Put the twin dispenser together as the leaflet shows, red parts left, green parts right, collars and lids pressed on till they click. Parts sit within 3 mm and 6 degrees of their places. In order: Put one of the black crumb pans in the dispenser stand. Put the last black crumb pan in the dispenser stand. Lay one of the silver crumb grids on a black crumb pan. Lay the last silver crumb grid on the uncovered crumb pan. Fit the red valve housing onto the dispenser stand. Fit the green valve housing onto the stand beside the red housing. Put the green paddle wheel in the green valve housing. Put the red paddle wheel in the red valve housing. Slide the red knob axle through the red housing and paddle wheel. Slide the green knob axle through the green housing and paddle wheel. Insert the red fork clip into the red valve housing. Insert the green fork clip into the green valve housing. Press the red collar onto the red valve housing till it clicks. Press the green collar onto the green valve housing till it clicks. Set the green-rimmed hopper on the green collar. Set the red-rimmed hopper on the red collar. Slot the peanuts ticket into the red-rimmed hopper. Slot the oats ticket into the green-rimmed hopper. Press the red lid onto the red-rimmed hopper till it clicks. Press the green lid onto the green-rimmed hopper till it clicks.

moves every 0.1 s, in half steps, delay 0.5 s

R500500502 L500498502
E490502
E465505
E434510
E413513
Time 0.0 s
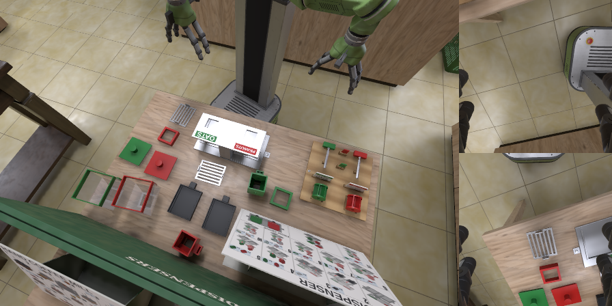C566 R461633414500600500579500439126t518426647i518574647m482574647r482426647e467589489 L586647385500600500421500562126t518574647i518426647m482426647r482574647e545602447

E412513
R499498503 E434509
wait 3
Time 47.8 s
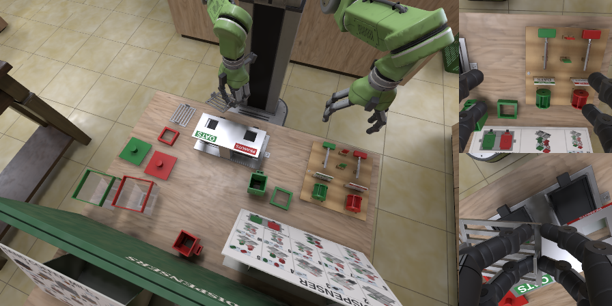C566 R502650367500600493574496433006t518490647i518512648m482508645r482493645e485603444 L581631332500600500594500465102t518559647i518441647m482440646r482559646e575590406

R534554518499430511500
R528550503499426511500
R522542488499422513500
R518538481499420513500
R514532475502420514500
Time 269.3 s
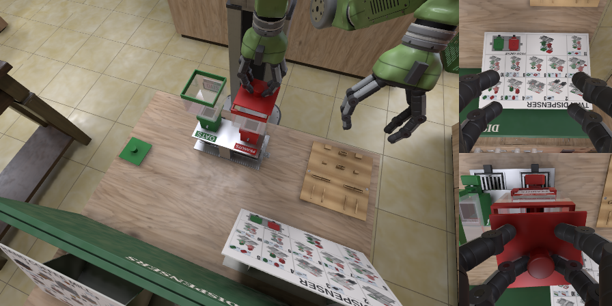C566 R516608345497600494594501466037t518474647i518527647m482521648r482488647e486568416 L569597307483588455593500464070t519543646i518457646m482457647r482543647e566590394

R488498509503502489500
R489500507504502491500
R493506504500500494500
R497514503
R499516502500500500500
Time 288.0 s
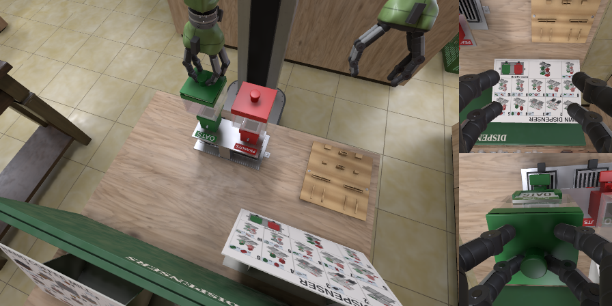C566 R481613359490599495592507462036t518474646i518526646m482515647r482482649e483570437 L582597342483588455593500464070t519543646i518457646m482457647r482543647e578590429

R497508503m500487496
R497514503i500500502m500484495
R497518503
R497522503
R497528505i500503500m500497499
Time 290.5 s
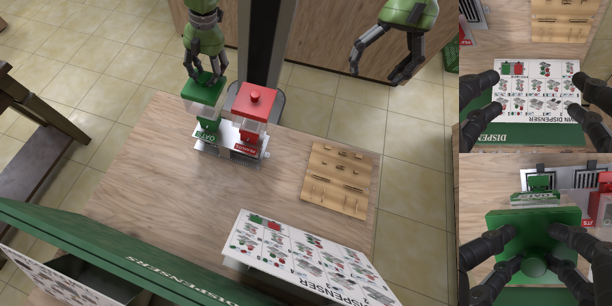C566 R482614359491599495592507462032t518474647i518521647m482516649r482482649e482570437 L582597342483588455593500464070t519543646i518457646m482457647r482543647e578590429

hold
R499502502
R499504502i500498500
R499504504i500497500
Ri500496500m500495497
hold
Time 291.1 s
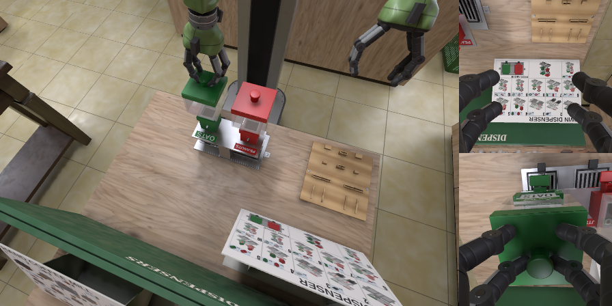C566 R481613359490599495592507462038t518474647i518528646m482521647r482487648e482570437 L582597342483588455593500464070t519543646i518457646m482457647r482543647e578590429

Ri500496501m500497498 L499498502
Rm500506501r500490501
Rm500510501r500490500
R497504503m500514501r500491499
Ri500503501m500504500r500491499
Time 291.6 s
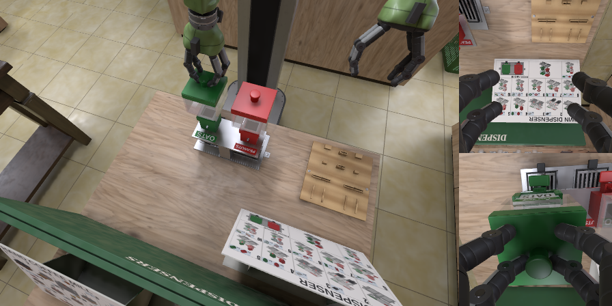C566 R481614359491599495592507461037t518474647i518526646m482520647r482486648e482571437 L582597342483588455593500464070t519543646i518457646m482457647r482543647e578590429

Ri500507501m500498500r500496500
Ri500510500m500494500r500499501
Ri500512500r500502501
Ri500512499
Rr500502500
Ri500504501
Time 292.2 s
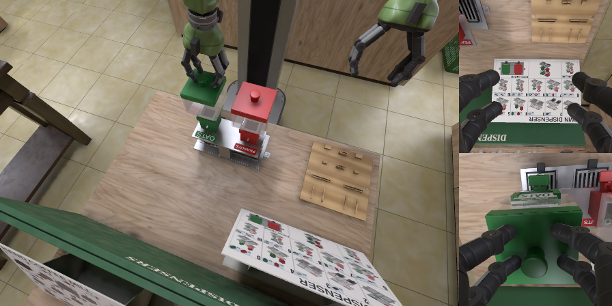C566 R481614359491599495592507461033t518474647i518522647m482531647r482476648e482571437 L582597342483588455593500464070t519543646i518457646m482457647r482543647e578590429

Ri500498503m500499499
Rt500500499i500492503
Ri500492503
Ri500491502
Ri500493501
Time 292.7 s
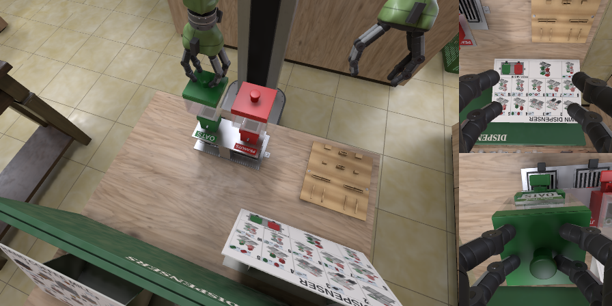C566 R481614359490599495592507462042t518474647i518532645m482526647r482475649e482571437 L582597342483588455593500464070t519543646i518457646m482457647r482543647e578590429

R497502505i500496499
R497484505t500500501i500500498
R499462502i500508498
R514454496i500507498m500501500r500500499
R535468490499500498500i500504500r500499499
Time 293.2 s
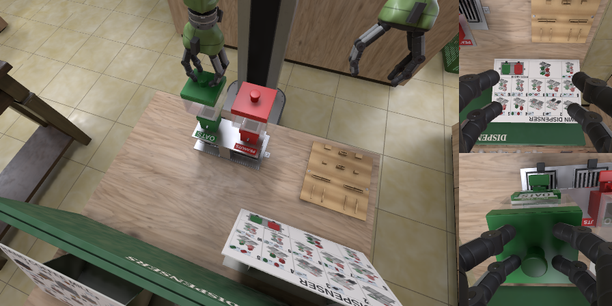C566 R481613359491599495592507462034t518474646i518524648m482525646r482476649e482570437 L582597342483588455593500464070t519543646i518457646m482457647r482543647e578590429

R563482481499498496500r500498498
R583492471498496494500
R594500466498496494500
R596500465498498494500
R591500469498498492500
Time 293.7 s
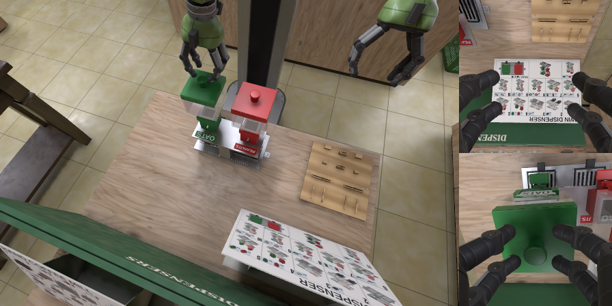C566 R482608359490599495592507462036t518474647i518526646m482525646r482476649e483566436 L581597342483588455593500464070t519543646i518457646m482457647r482543647e578590429

R579502472498498492500
R555514483496498495500
R529528492
R510540499
R502538501
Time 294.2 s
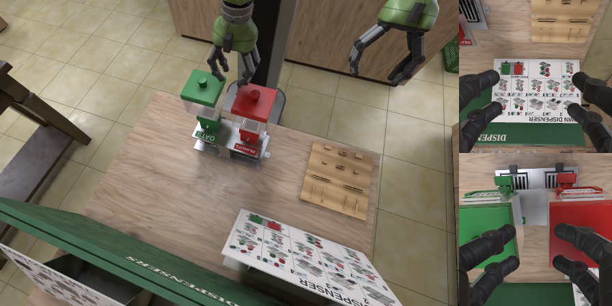C566 R503606351494600495593504463037t518474647i518526647m482526646r482474647e492560428 L582597342483588455593500464070t519543646i518457646m482457647r482543647e578590429

R499524502
hold
hold
Rt500500499m500491500r500509500
Rm500490501r500511500
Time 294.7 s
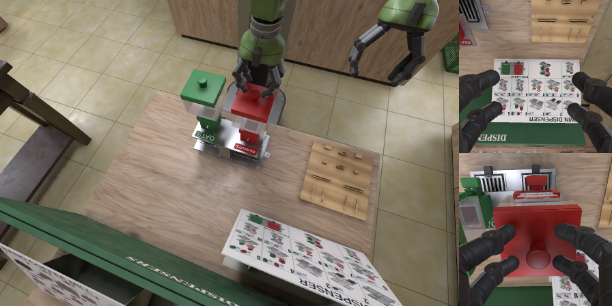C566 R516611346497600494593501464037t518474647i518526647m482526646r482474647e497560424 L582597342483588455593500464070t519543646i518457646m482457647r482543647e578590429

Rm500490501r500511500
Ri500500501m500493500r500507500
Rm500489498r500505499
Rm500487497r500508498
Ri500502501r500512497
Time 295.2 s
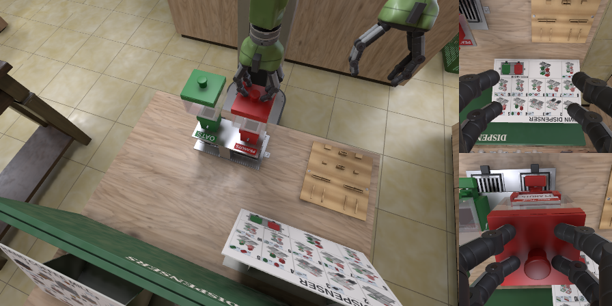C566 R516614346498600493593500465036t519474647i518526646m482522646r482478647e497562424 L582597342483588455593500464070t519543646i518457646m482457647r482543647e578590429

Ri500503501r500515495
Rt500500501i500504501m500488497r500516495
Ri500504501r500518493
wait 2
R499500504
R499496504
R499494504
R499492502500500500500i500498499r500503498
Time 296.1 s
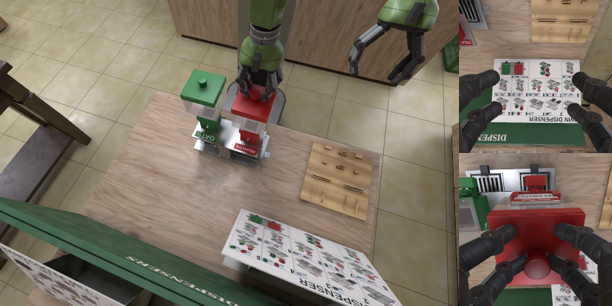C566 R516614346498600493594500465036t519474647i518526647m482518649r482485648e497562424 L582597342483588455593500464070t519543646i518457646m482457647r482543647e578590429

Ri500497498r500504497
R497492505r500506496
Rr500510495
Ri500501501r500513495
Ri500501501
R499498502
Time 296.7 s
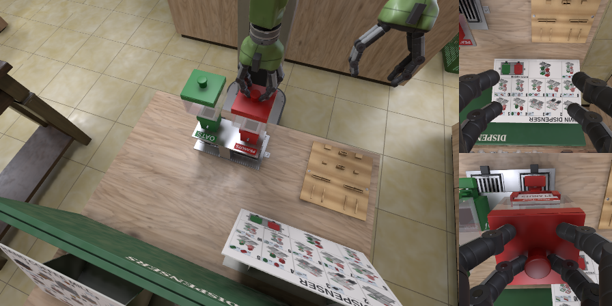C566 R516614346498600493594500465038t519474647i518527647m482517649r482483648e497561424 L582597342483588455593500464070t519543646i518457646m482457647r482543647e578590429

R499504502
R499508504
R497506505
R497504505
hold
hold
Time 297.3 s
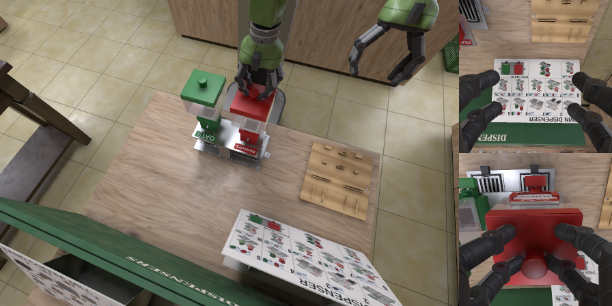C566 R516613346498600493594500465036t519474647i518526647m482515648r482482647e497561424 L582597342483588455593500464070t519543646i518457646m482457647r482543647e578590429

Rm500509500r500492500
Rm500511500r500488500
Rt500500499i500499499
Ri500498499m500509500
Rm500502500r500501500
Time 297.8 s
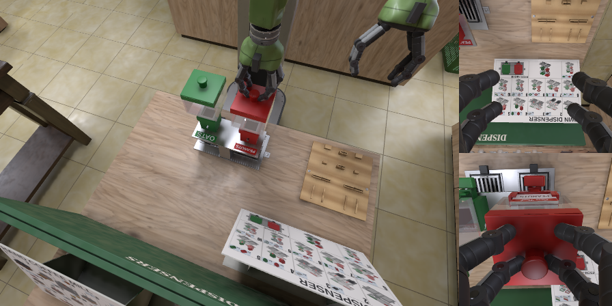C566 R516614346498600493594499465037t519474647i518526647m482515648r482482647e497562424 L582597342483588455593500464070t519543646i518457646m482457647r482543647e578590429

Ri500497500m500498500r500504500
Rt500499501m500496501
Ri500497501m500493501
Ri500498502m500491501
Ri500501501m500490500
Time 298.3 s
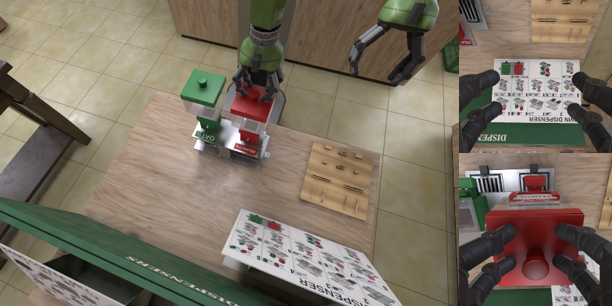C566 R516614346498600493593499465036t519474646i518526646m482527648r482471647e497562424 L582597342483588455593500464070t519543646i518457646m482457647r482543647e578590429

Ri500503500m500491499
Ri500506499m500494497
Ri500505498m500502497
R498500507t500501500i500505499m500508498
R504482522m500509498e503506510 Le501498498
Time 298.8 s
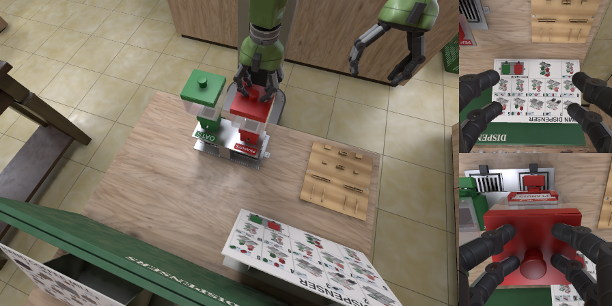C566 R516614346498600493594499465034t519473647i518523647m482523650r482475647e497562424 L582597342483588455593500464070t519543646i518457646m482457647r482543647e578590429

R511458534i500499501m500508501e503498520
R512424536i500497501m500503501e505472517
R507400527i500496501m500500501r500499500e504444505
R500388508m500499500e505430486
R493388491m500499499e503426472
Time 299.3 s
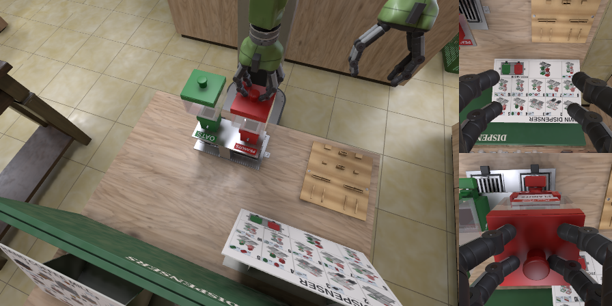C566 R516614346498600494594500465039t519474647i518530646m482521647r482475647e497562424 L582597342483588455593500464070t519543646i518457646m482457647r482543647e578590429

R492402488m500500499e503436472
R495428495r500500499e503454481
R498460501
hold
hold
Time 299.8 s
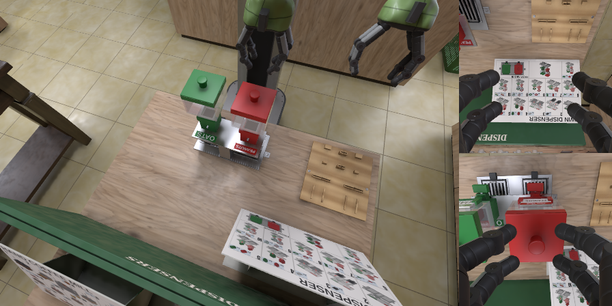C566 R518593351498600493594500465036t519474647i518527647m482526648r482474647e498554428 L582597342483588455593500464070t519543646i518457646m482457647r482543647e578589430

R498498507
hold
hold
hold
hold
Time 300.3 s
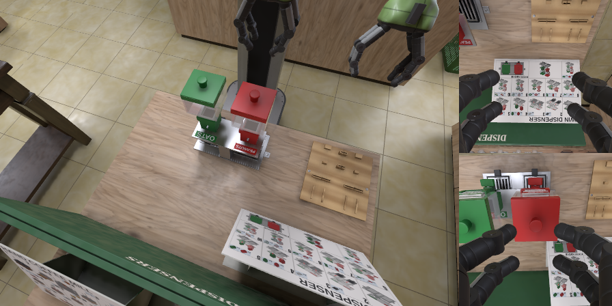C566 R517580349498600493594500465036t519474647i518526647m482526647r482474646e498544424 L582597342483588455593500464070t519543646i518457646m482457647r482543647e578589430

hold
hold
hold
hold
hold
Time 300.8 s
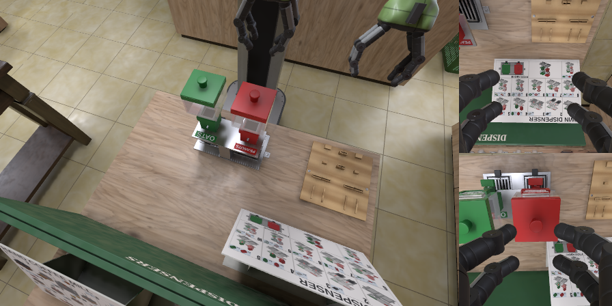C566 R517580349498600493594500465036t519474647i518526647m482526647r482474646e498544424 L582597342483588455593500464070t519543646i518457646m482457647r482543647e578589430

hold
hold
hold
hold
hold
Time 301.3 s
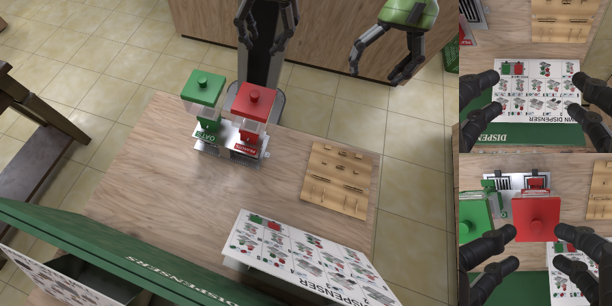C566 R517580350498600493594500465036t519474647i518526647m482526647r482474646e498544424 L582597342483588455593500464070t519543646i518457646m482457647r482543647e578589430

hold
hold
hold
hold
hold
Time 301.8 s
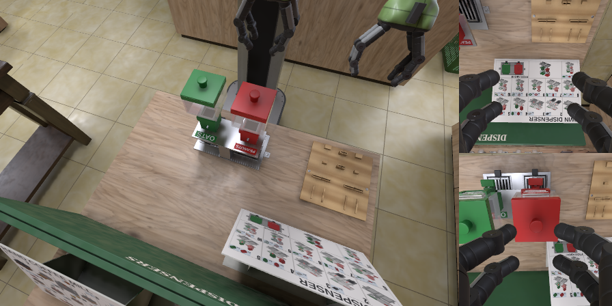C566 R517580350498600493594500465036t519474647i518526647m482526647r482474646e498544424 L582597342483588455593500464070t519543646i518457646m482457647r482543647e578589430

done
